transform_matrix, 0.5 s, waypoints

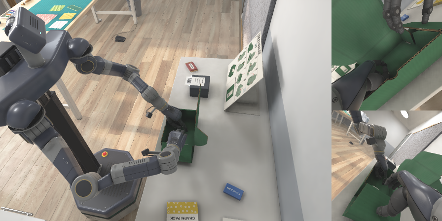R 573 -34 85, 1 38 -93, 2 92 38, 63, tips 14 1 124, 21 78 125, 4 78 125, -12 79 122, -28 81 110. L 540 120 4, 8 -2 -100, -99 12 -8, 0, tips 33 -78 94, 27 -111 121, 5 -40 64, -10 -38 59, -22 -37 55. Base. Camera 726 -608 973, -20 64 -74, 97 21 -8
right matrix: -1.000 0.018 0.010 0.573 0.021 0.925 0.380 -0.034 -0.002 0.380 -0.925 0.085; gripper: 0.063; thumb: 0.014 0.001 0.124; index: 0.021 0.078 0.125; middle: 0.004 0.078 0.125; ring: -0.012 0.079 0.122; little: -0.028 0.081 0.110
left matrix: -0.123 -0.989 0.077 0.540 -0.992 0.122 -0.019 0.120 0.010 -0.079 -0.997 0.004; gripper: 0.000; thumb: 0.033 -0.078 0.094; index: 0.027 -0.111 0.121; middle: 0.005 -0.040 0.064; ring: -0.010 -0.038 0.059; little: -0.022 -0.037 0.055
base: 0.000 0.000 0.000

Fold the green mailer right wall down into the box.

right matrix: -1.000 0.012 0.003 0.572 0.012 0.910 0.413 -0.025 0.002 0.413 -0.911 0.076; gripper: 0.020; thumb: 0.017 0.044 0.118; index: 0.021 0.078 0.126; middle: 0.004 0.079 0.125; little: -0.027 0.081 0.110
left matrix: -0.133 -0.991 0.003 0.537 -0.991 0.133 0.001 0.120 -0.001 -0.003 -1.000 -0.012; thumb: 0.032 -0.079 0.094; index: 0.031 -0.097 0.125; ring: -0.010 -0.037 0.059
